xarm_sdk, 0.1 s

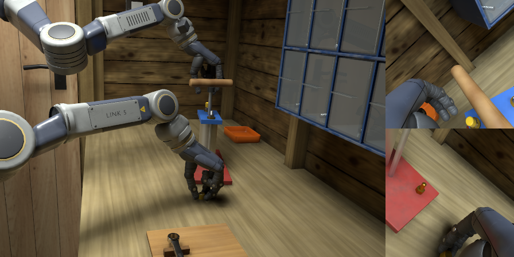R 588 -105 15, 0 0 -100, 100 8 0, 6, tips 15 32 124, 24 52 126, 6 55 126, -10 43 57, -21 42 52. L 632 145 216, 0 0 -100, -100 -1 0, 26, tips 15 -26 124, 24 -68 125, 6 -67 125, -10 -40 66, -21 -39 60. Base. Camera 429 -817 377, 17 95 -27, 99 -16 5
right.set_servo_cartesian([587.6, -105.3, 14.9, -180.0, 0.1, 94.7])
right.set_gripper_position(55)
right.move_thumb(14.9, 31.9, 124.2)
right.move_index(24.2, 51.6, 125.7)
right.move_middle(6.3, 54.6, 125.6)
right.move_ring(-10.0, 42.8, 57.3)
right.move_little(-21.4, 41.5, 51.7)
left.set_servo_cartesian([631.8, 144.9, 215.6, 179.9, 0.0, -89.3])
left.set_gripper_position(231)
left.move_thumb(14.7, -26.3, 124.2)
left.move_index(23.9, -67.5, 125.1)
left.move_middle(6.1, -67.4, 125.1)
left.move_ring(-9.8, -40.4, 66.1)
left.move_little(-21.5, -39.3, 59.8)
base.move(0.0, 0.0, 0.0)

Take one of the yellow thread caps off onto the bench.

right.set_servo_cartesian([587.6, -105.6, 14.5, -179.9, 0.2, 94.7])
right.set_gripper_position(30)
right.move_thumb(14.9, 32.3, 124.2)
right.move_ring(-10.2, 42.9, 56.9)
right.move_little(-21.5, 41.3, 51.0)
left.set_servo_cartesian([635.7, 136.3, 205.7, 179.9, 0.0, -89.3])
left.set_gripper_position(236)
left.move_thumb(14.8, -25.9, 124.4)
left.move_index(23.9, -67.7, 125.1)
left.move_middle(5.9, -67.1, 124.8)
left.move_ring(-9.8, -40.1, 65.7)
left.move_little(-21.3, -39.3, 59.8)
